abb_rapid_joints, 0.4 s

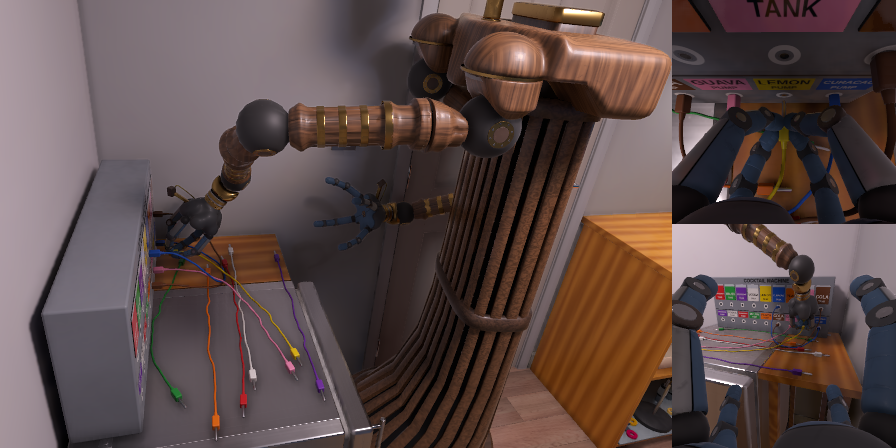R joints 5 -59 10 125 134 -52 3, 318 -182 155, 88 45 17, 44 -59 -68, 195, tips 0 -110 179, 109 0 179, 0 109 179, -109 0 179. L joints 4 88 -125 86 47 -65 -109, 791 -52 76, 61 12 -78, 68 -58 44, 11, tips 0 13 176, 12 0 175, 3 -18 177, -17 4 177. Torso joints 446. Base. Camera 485 1170 810, -11 -88 -45, -99 7 10
T_ROB_R: MoveAbsJ [4.8,-59.1,9.7,125.0,134.4,-52.0,3.0], vmax, fine, tool0;
T_ROB_R: g_MoveTo 195.4;
T_ROB_R: Set_thumb [0.0,-109.6,178.9];
T_ROB_R: Set_index [109.4,0.0,179.0];
T_ROB_R: Set_middle [0.0,109.4,179.0];
T_ROB_R: Set_ring [-109.4,0.0,179.0];
T_ROB_L: MoveAbsJ [4.4,88.2,-125.3,85.9,47.2,-65.0,-108.8], vmax, fine, tool0;
T_ROB_L: g_MoveTo 10.8;
T_ROB_L: Set_thumb [0.0,12.6,175.6];
T_ROB_L: Set_index [12.1,-0.5,175.0];
T_ROB_L: Set_middle [3.1,-17.7,176.6];
T_ROB_L: Set_ring [-17.5,3.5,176.9];
Set_torso [446.2];
Set_base [0.0,0.0,0.0];

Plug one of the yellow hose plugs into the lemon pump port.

T_ROB_L: MoveAbsJ [4.7,87.5,-125.1,83.3,48.0,-62.7,-111.5], vmax, fine, tool0;
T_ROB_L: g_MoveTo 0.0;
T_ROB_L: Set_thumb [0.0,11.4,174.9];
T_ROB_L: Set_index [8.8,-0.4,172.9];
T_ROB_L: Set_middle [-0.2,-11.1,172.7];
T_ROB_L: Set_ring [-10.6,0.0,172.6];
Set_base [0.2,0.0,0.0];
